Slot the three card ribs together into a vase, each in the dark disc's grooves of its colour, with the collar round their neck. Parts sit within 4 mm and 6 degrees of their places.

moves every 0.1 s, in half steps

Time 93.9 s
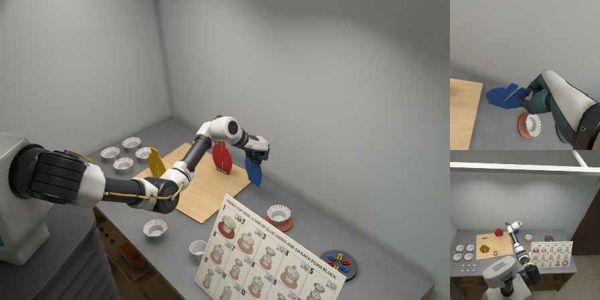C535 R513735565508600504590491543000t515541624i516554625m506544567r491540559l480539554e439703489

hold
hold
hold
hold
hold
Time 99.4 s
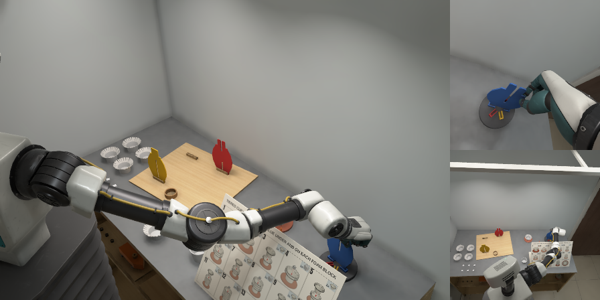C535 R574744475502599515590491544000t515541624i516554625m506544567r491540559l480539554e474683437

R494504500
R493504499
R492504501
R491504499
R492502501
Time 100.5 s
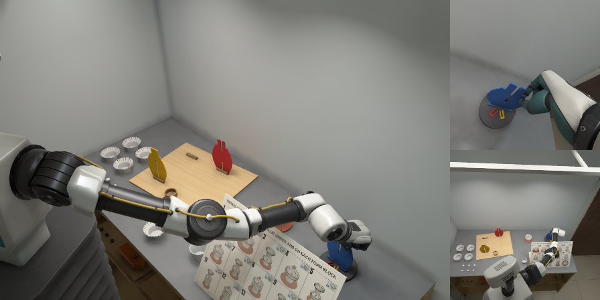C535 R574747475502599515590491543000t515541624i516554625m506544567r491540559l480539554e474683441

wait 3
Rt501504499i501496499
Rt500499500i500499500
Rt500498500i500502500
Rt500496500i499504500
Rt500494500i499507500m500500502r500500502l500500501
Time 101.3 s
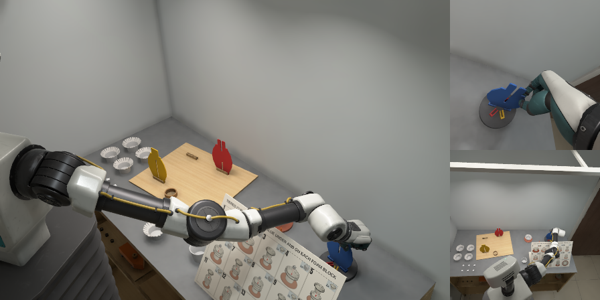C535 R574747475502599515590491543000t514537624i516557626m506544567r491540559l480539554e474683440

Rt500494500i499506500m500500505r500500503l500499502
R491494499m500500505r500500504l499501504
Rm500499504r499500504l500500503
R495478493t501499500m500500502r499501503l500500503
R499452487m500500502r500500502l500500502
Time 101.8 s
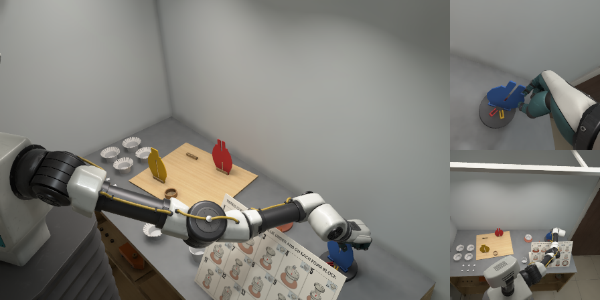C535 R575745475502599515590491543005t515532624i515562626m506543573r490540564l479538558e474683439

R502422484r500500502
R499400487
R485404510499502498500
R459430547497504497500
R437466578495506498500
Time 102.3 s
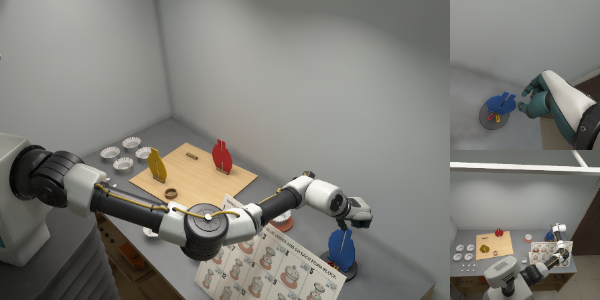C535 R571727479504599513590491542005t515532624i515562626m506543574r490540566l479539559e476673423

R431486591496506500500
R432496593496508500500
R431498595495508498500
R432498593495508498500
R432496593495508498500
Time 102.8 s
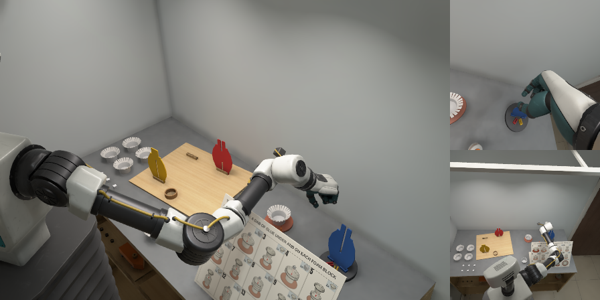C535 R555726502506599509593491536005t515532624i515562626m506543574r490540566l479539559e473685429

R432496593495506498500
R432496593495506498500
R437498588493506499500
R442498580493506499500
R455498559495506498500
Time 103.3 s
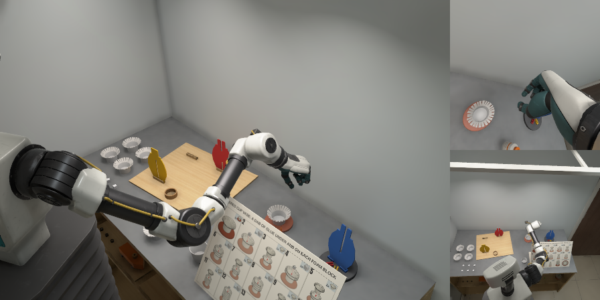C535 R540726524508600503595492531005t515532624i515562626m506543574r490540566l479539559e462700454

R475498529
hold
hold
hold
hold
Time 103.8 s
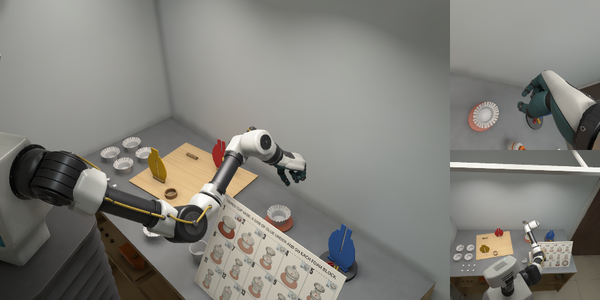C535 R539726526508600502595491530005t515532624i515562626m506543574r490540566l479539559e460702459

hold
R499496498
R501498497
R501498497
hold
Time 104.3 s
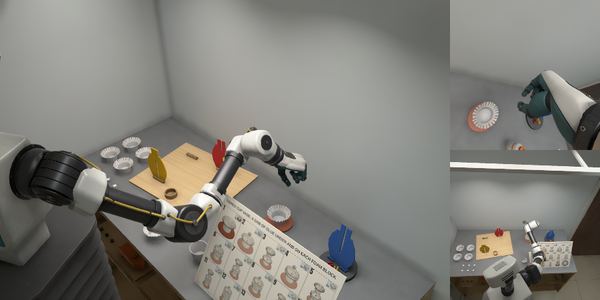C535 R540727526508600502595491530005t515532624i515562626m506543574r490540566l479539559e460702459

hold
hold
B500500506
B501501519
B501503536
B502505551
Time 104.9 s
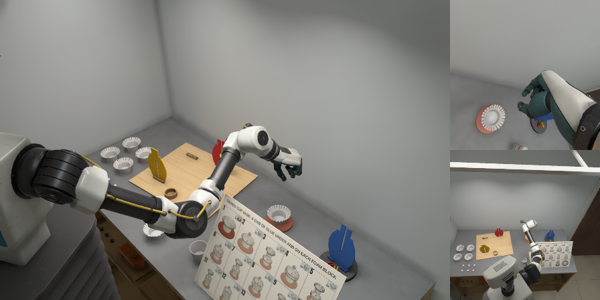C535 R535727536508600503593491535005t515532624i515562626m506543574r490540566l479539559e459702465

B502506561
B503506568
B502506570
B502506569
B502506564
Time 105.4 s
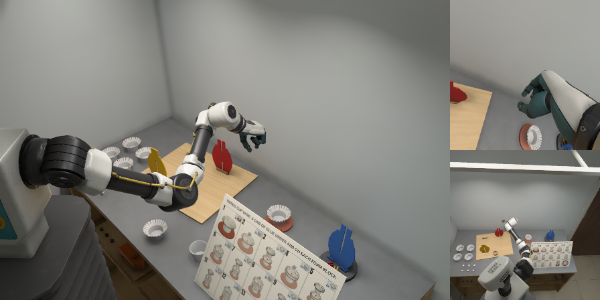C535 R507727580507600505582491557005t515532624i515562626m506543574r490540566l479539559e451702492

B502505556
B501504544
B501502528
B501501512
hold
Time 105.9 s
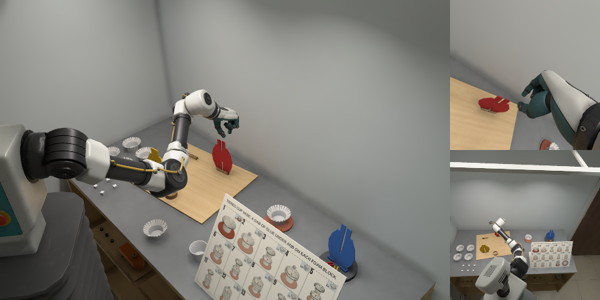C535 R487727601507600506573491568005t515532624i515562626m506543574r490540566l479539559e444702506

hold
hold
hold
hold
R497518499t500494501i500506500
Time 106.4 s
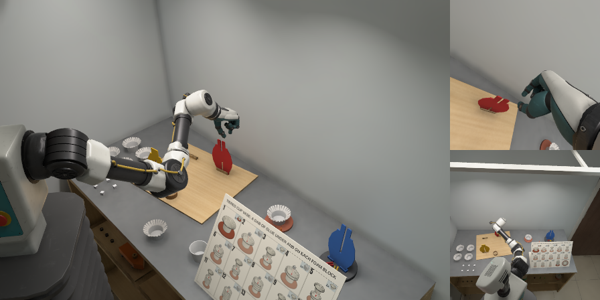C535 R487727600507600506573491568005t515532624i515562626m506543574r490540566l479539559e444702506

R499540498
R498558496500498500500t500495500
R497560497
R497556499
R497550499
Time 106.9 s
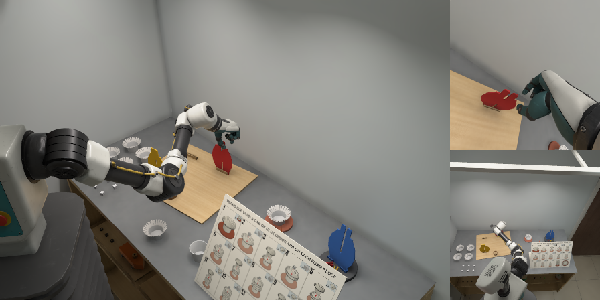C535 R487740600507600506573491568014t515526624i515568626m506543574r490540566l479539559e441705504

R497540499
R498532496
R498518496
hold
hold
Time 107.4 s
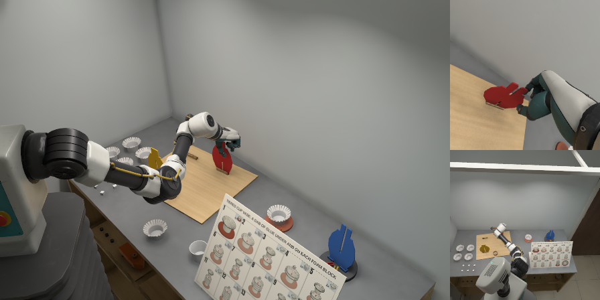C535 R487748600507600506573491568014t515526624i515568626m506543574r490540566l479539559e438707504

R497496499
hold
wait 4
R499494498
hold
R498494496
